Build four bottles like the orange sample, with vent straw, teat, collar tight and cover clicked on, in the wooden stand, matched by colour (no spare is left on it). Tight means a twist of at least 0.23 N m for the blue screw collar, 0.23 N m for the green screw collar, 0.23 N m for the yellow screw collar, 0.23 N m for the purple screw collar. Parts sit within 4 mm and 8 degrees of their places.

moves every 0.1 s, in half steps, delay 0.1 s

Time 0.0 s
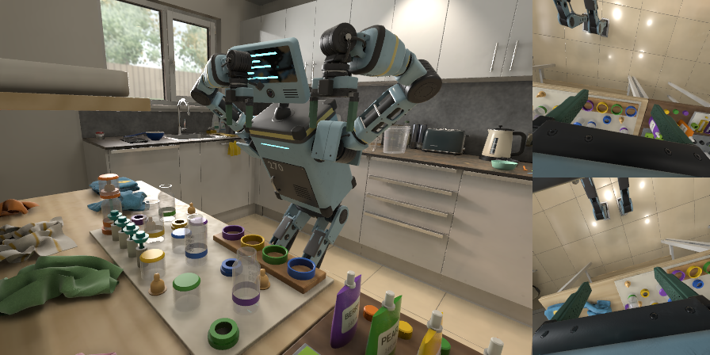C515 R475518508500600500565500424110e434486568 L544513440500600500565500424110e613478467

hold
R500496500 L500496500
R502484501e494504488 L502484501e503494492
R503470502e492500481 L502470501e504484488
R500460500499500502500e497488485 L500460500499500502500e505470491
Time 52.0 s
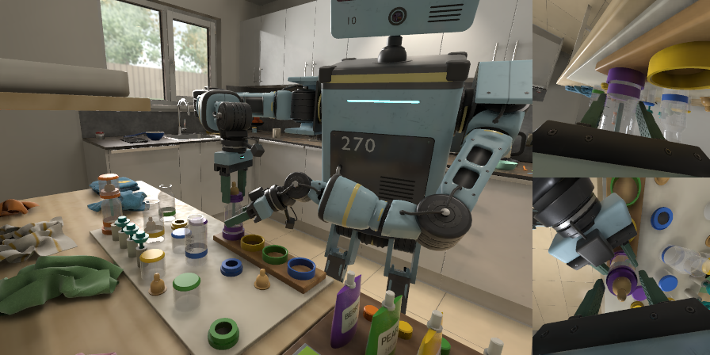C515 R481561430500600500459500409060e450499500 L478575430415550519478500402051e592555384

R498500499502396501500e499494494
R498500499502394501500
R500500500500396500500
R499500502500396500500
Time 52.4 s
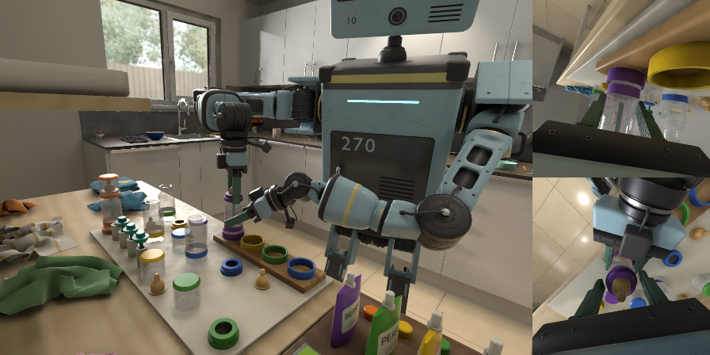C515 R481561430500600501537501407060e450498499 L478575430415550519478500402051e592555384

R500500500499396502500
R500500500502396501500e498494499
R500500500502402501500
R498500499500440500500
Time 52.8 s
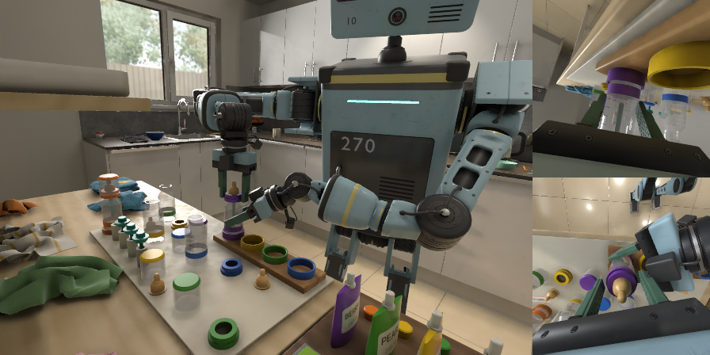C515 R481562430500600500592501460060e450498500 L478575430415550519478500402051e592555383

R500500500500478500484
hold
R500502500500508500500
R500502500500546500500
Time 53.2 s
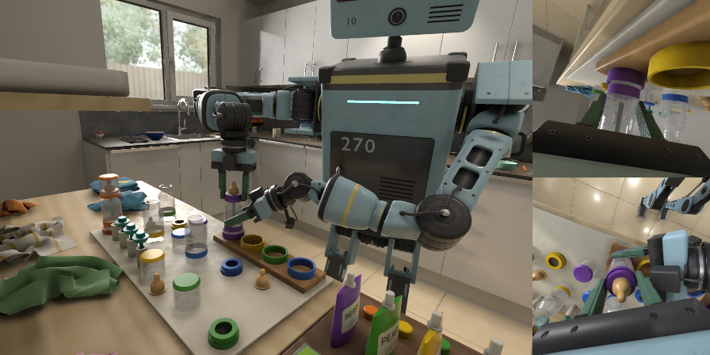C515 R481561430500600500597500477049e450498500 L478575430415550519478500402051e592555383

R500502500500586500500
R500502500500604500500
R500502500498600499500e501496498
R499502502500562500500
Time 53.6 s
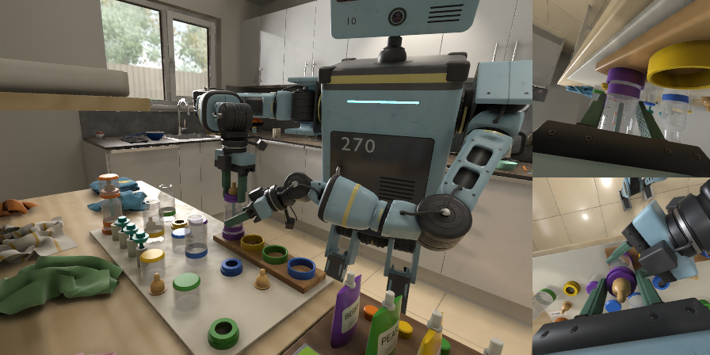C515 R481562430499600501567501426050e450499500 L478575430416550520477500403051e592555383

R500502500500524500500
hold
R500500500500502500493
R500500500500502500510
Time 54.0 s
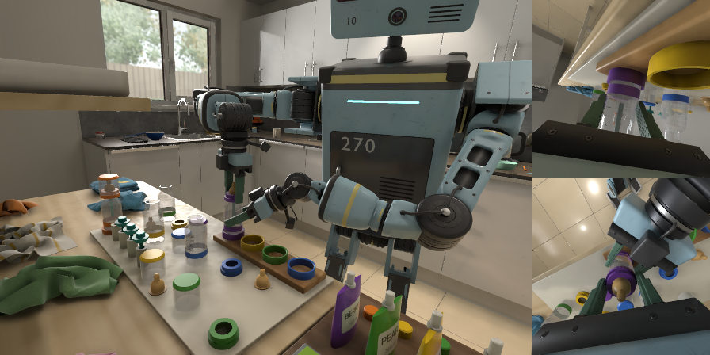C515 R481562430499600501552501415050e450498499 L478575430416550520477500403050e592555383

hold
hold
hold
R500498500
R500486500
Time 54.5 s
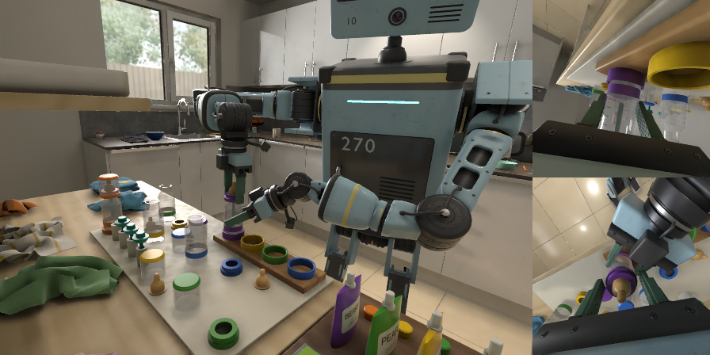C515 R481562430499600501552501414060e450498499 L478575430415550519478500402050e592555383

R497468500
R490446503
R481432505500498500504
R458440508500494500500
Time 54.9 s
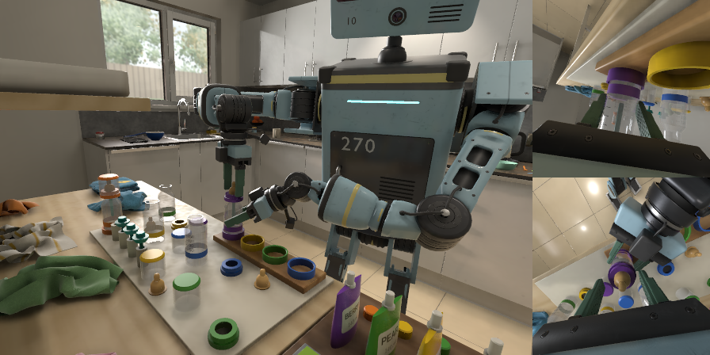C515 R480555431499600500552501414060e450497501 L478575430415550519478500402050e592555383

R440466512500492500503
R435516512501492498500
R440558512500492500500
R449582511502494501500
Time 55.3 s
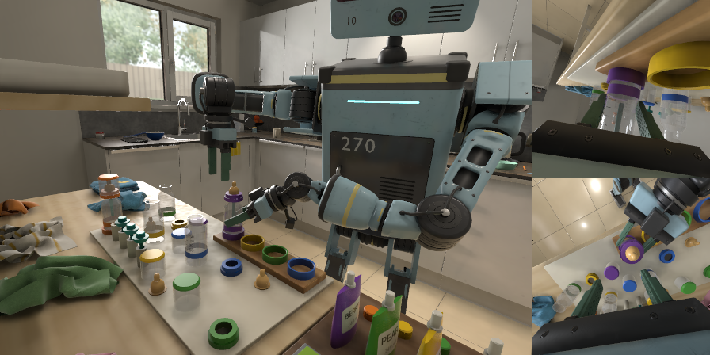C515 R469548433500600500556500417067e452496507 L478575430415550519478500402050e592555383

R458586508502494501503
R464582507499494502500
R468572505
R476554504500498500500
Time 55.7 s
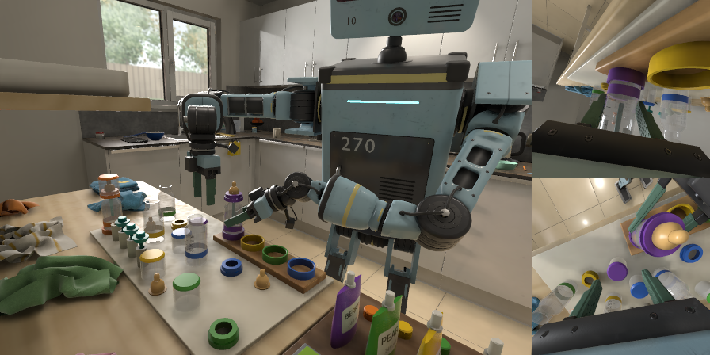C515 R459566434500600501560501420070e452500509 L478575430415550519478500402050e592555383

R486536502500498500500
R494518501
hold
hold
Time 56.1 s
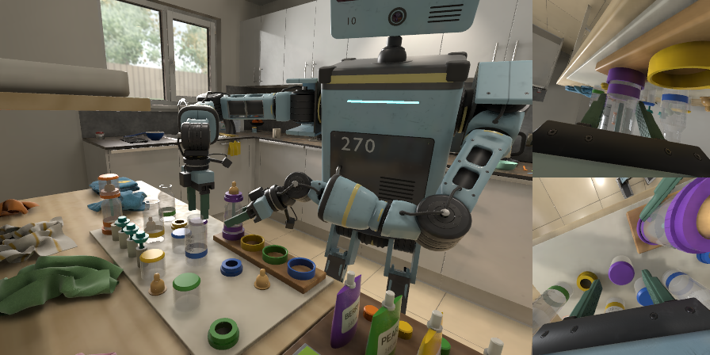C515 R455575435500600501561501421070e452502509 L478575430415550519478500402050e592555383

R500510500e498492496
R500524500e498498493
R500532497
R500538500500498500500
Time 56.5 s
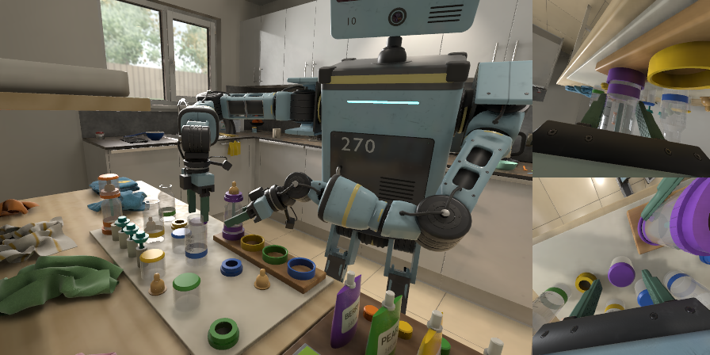C515 R455578435500600500561500421070e452502508 L478575430415550519478500402050e592555383

R500532500
R500522500500500500470
R500512500
R500506500
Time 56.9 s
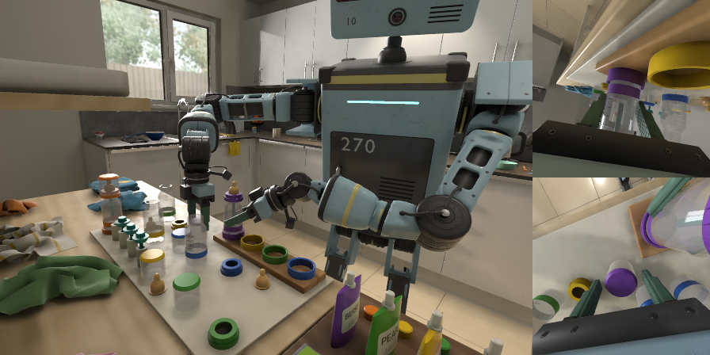C515 R455584435500600501561501421066e452503506 L478575430415550519478500402050e592555383

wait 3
R500500500500500500492
hold
hold
R501484498
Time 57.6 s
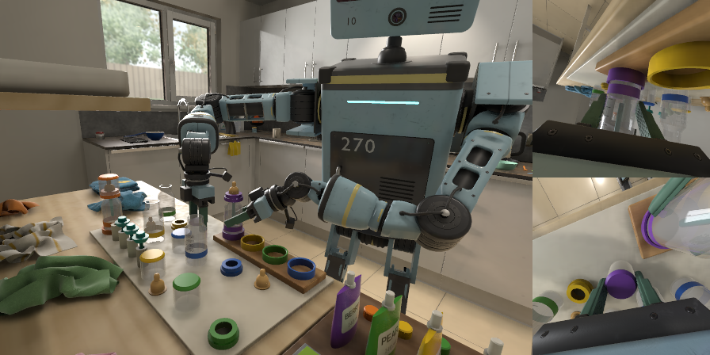C515 R455585435500600501561501421047e452503506 L478575430415550519478500402050e592555383

R504464498
R511438499
R518420499500498500500
R524408496500496500500
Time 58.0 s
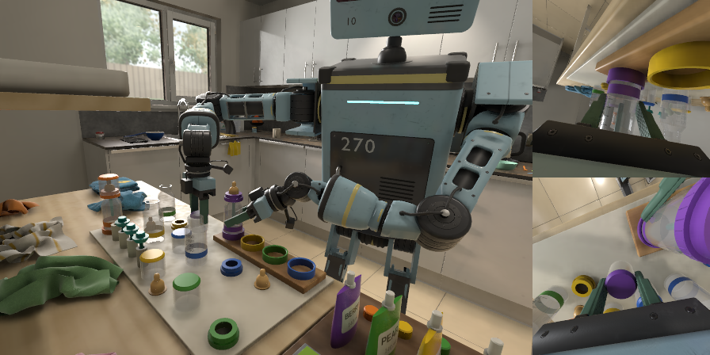C515 R456577435500600500561500421047e452502508 L478575430415550519478500402050e592555383

R528404494
R531402493500496500500
R532404495e499474489
R539408492501496498500
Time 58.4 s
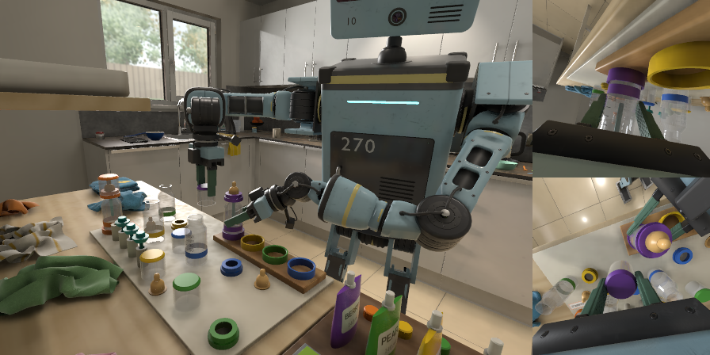C515 R462556434499600500564500423047e452498509 L478575430415550519478500402050e592555383

R546416490501494498500
R561442487501492498500
R569472486500492500500
R554502489
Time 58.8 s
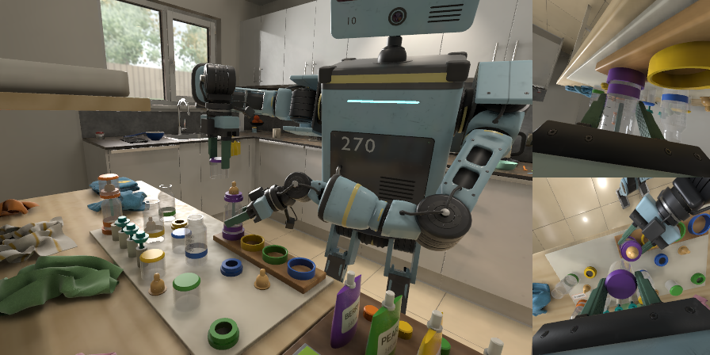C515 R473539432500600500567500426047e451493504 L478575430415550519478500402050e592555384

R531516493501498498500
R512516497
hold
hold
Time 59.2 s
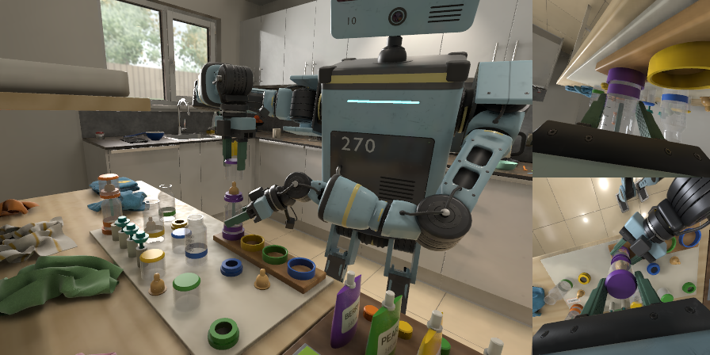C515 R481540430500600501569501427047e450493499 L478575430415550519478500402050e592555383

hold
R497512500
R497526500497498500500
R497542500
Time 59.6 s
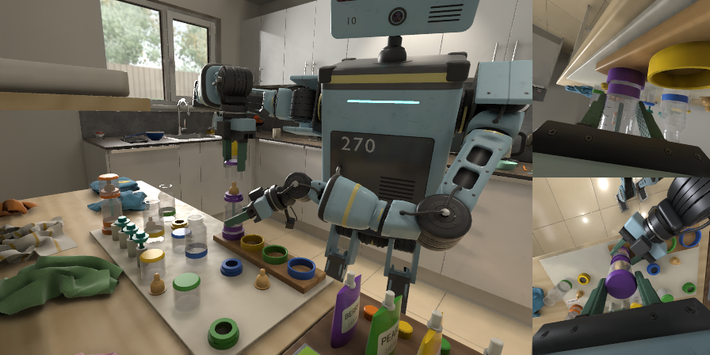C515 R481541430500600500569500427047e450493500 L478575430415550519478500402050e592555384

R499550502500500500500
R500542500
R500532500
R500526500
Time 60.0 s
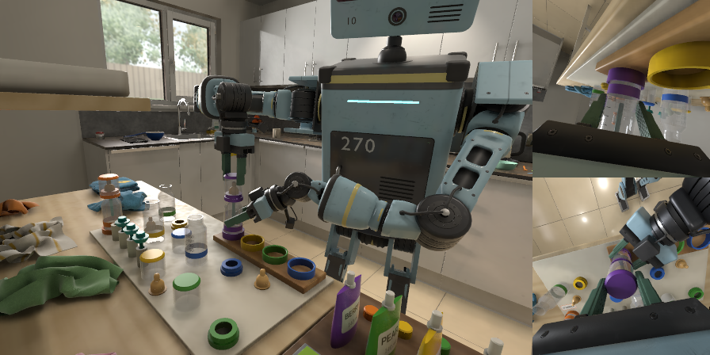C515 R480551430500600500569500428048e450496501 L478575430415550519478500402050e592555384

R500520500
R500520500
hold
R499512502e500496503
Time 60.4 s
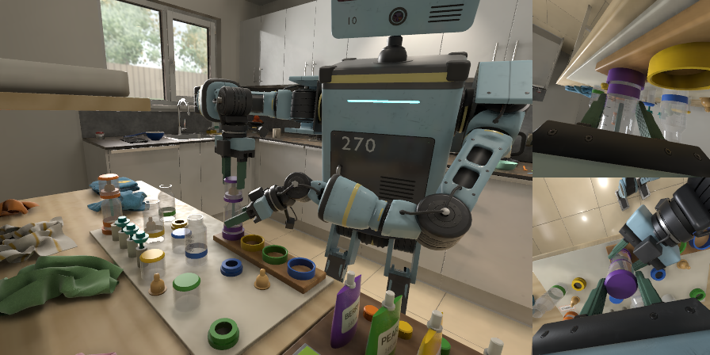C515 R480552430499600500569501428049e450497500 L478575430416550519478501402050e592555384

R499506502
R500500500
R500494500
hold
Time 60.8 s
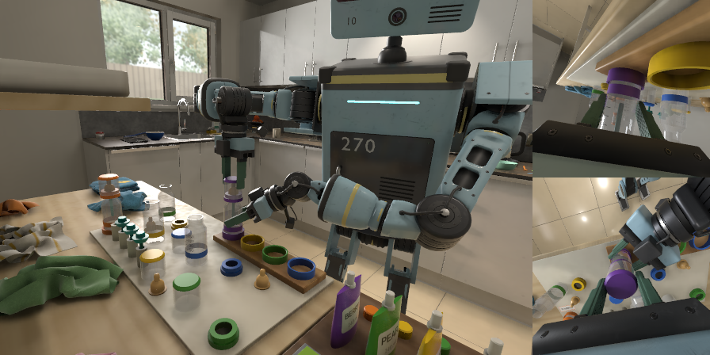C515 R480552430499600500569500428049e450496500 L478575430416550519478501402050e592555383

R500494500
hold
hold
R500498500501500498515
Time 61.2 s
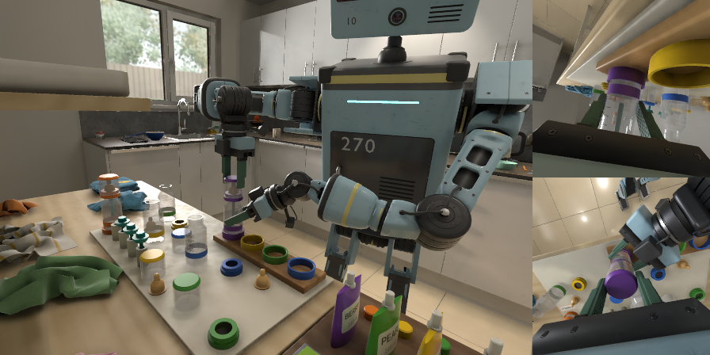C515 R480552430499600500569500428049e450496501 L478575430416550519478500402050e592555383

hold
hold
hold
R500498500 L500500500500500500522
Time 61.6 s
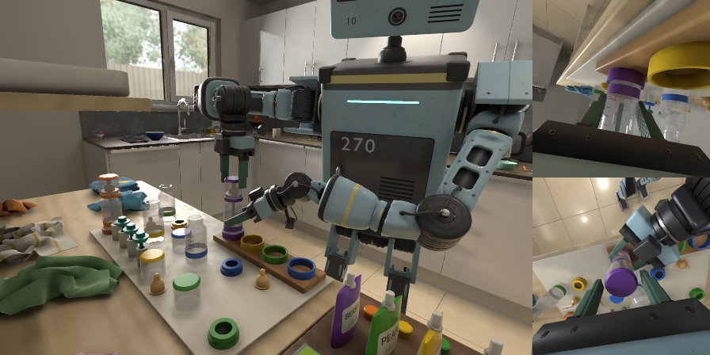C515 R480551430500600500569500428064e450495500 L478575430415550519478500402050e592555383

R500484500
R499464502 L503500500
R492440501 L512492497
R478428498500500500497 L526484493
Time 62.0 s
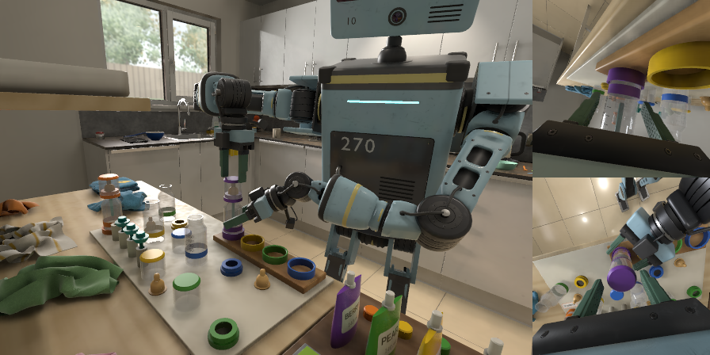C515 R480546430500600500569500428064e450494501 L479575430415550519478500402072e592555383

R447448497 L545476484
R415480495500500500497 L561472477
R402508495 L571476464
R402526495 L574484454e566498445
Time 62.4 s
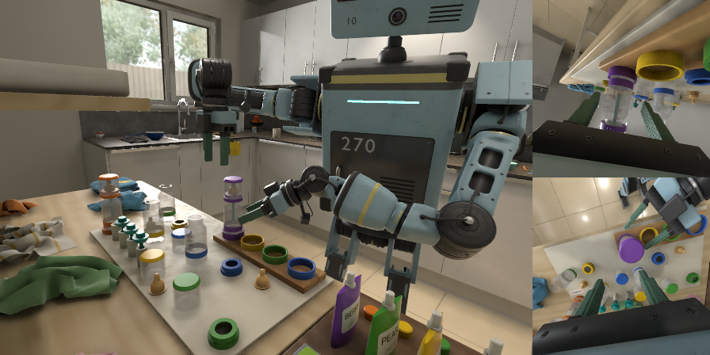C515 R466537429500600500569499428061e451493503 L490570426415550519478500402072e599557378

R404536493 L569494447e567494446
R405540495500500503497 L558500449e566494455
R405544495 L544504460e550494468
R405544495 L527502475
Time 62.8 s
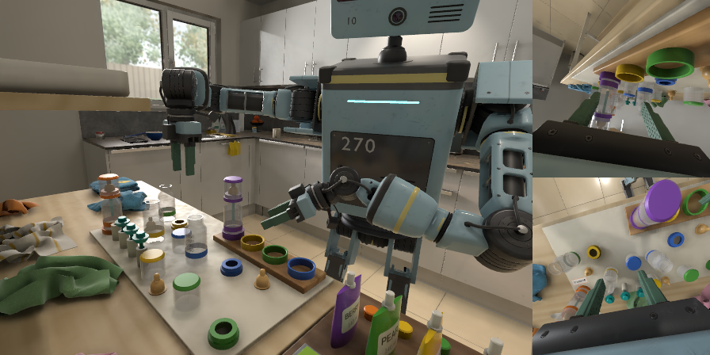C515 R445545428500600500569500428058e451495504 L504568415415550519478500402072e614556367

R414550496 L513502487
R430554496 L504500495
R455546496
R477536497e499502492
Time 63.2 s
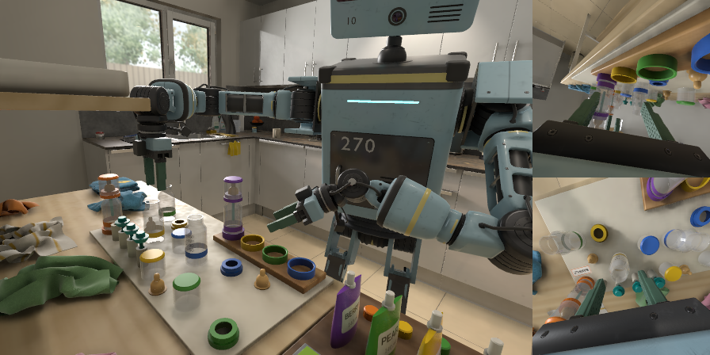C515 R428555427500600500569500428058e450497501 L507568413415550519478500402072e618555364

R493520499
R498506499
hold
hold
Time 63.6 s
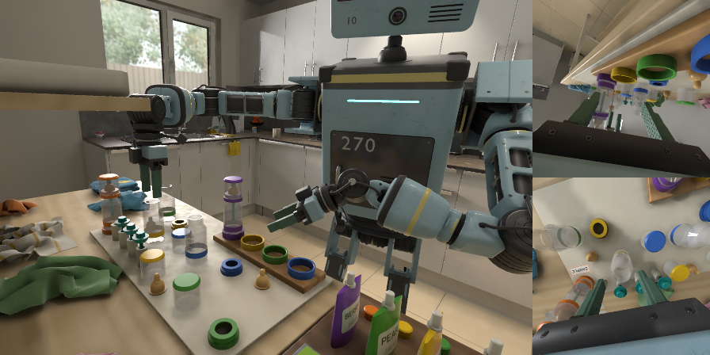C515 R427559427500600500569500428058e450498499 L507568413415550519478500402072e618555364

R501518498
R501534498
R500538500501500498500
R498530499500500500472
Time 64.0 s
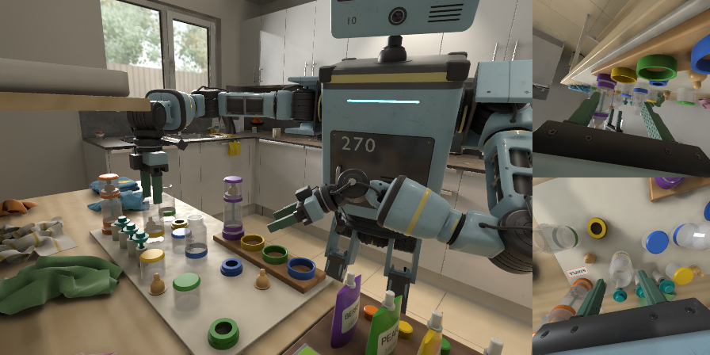C515 R427563427500600500569500428058e450499499 L507568413415550519478500402072e618555364

R500518500500500500500
R500508500
hold
hold
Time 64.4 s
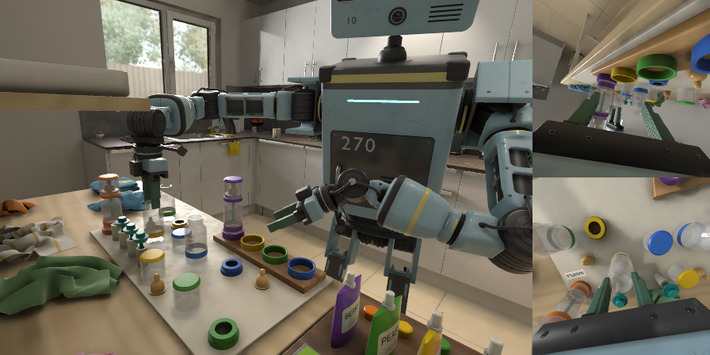C515 R427567427500600500569500428035e450500498 L507568413415550519478500402072e618555364

R500502500
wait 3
R501484498
R507464498
R521440489
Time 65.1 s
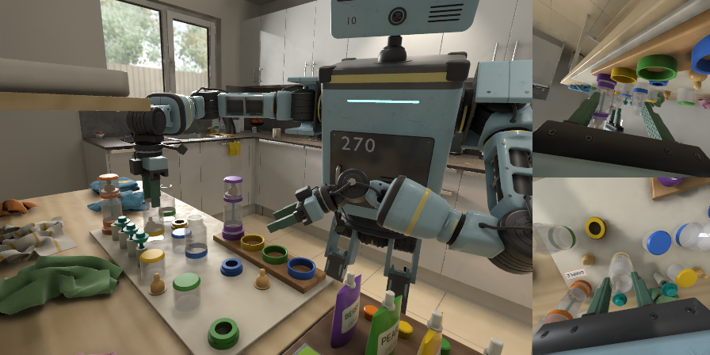C515 R427564426500600500569500428035e450500498 L507569413415550519478500402072e618555364

R537424478
R553420471e498474486
R564424466e497472478
R570428463
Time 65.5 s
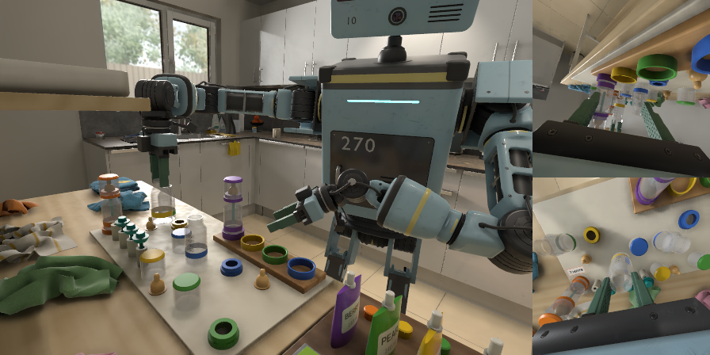C515 R436548421500600500569500428035e450496497 L507569413415550519478500402072e618555364

R572434460
R577446456
R584458454
R590476453e502480446
